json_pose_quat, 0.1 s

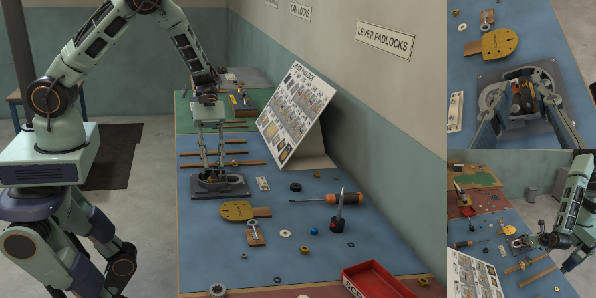R 458 -46 77, 3 -71 -71, -100 -4 0, 32. Base. Camera 362 -1042 590, 11 90 -43, 99 -12 1
{"arm": {"position": [0.458, -0.046, 0.077], "rotation": [0.265, 0.666, -0.641, 0.276], "gripper": 0.032}, "base": [0.000, 0.000, 0.000]}

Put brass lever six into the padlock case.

{"arm": {"position": [0.475, -0.017, 0.082], "rotation": [0.266, 0.663, -0.644, 0.275]}}
